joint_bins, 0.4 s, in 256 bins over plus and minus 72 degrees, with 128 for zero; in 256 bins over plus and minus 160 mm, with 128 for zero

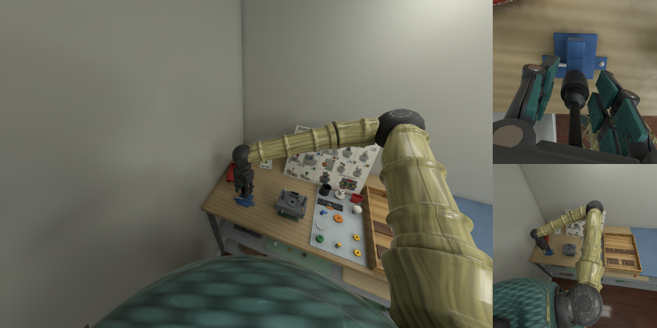R joints 95 25 68 114 -94 -70 123, 600 39 987, 0 0 -100, -56 -83 0, 46. Torso joints 806. Base. Head 3 46. Camera 131 4 1656, 69 3 -72, 5 -100 0

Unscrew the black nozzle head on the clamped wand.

128 128 128 128 128 128 128 15 128 128 128 128 128 128
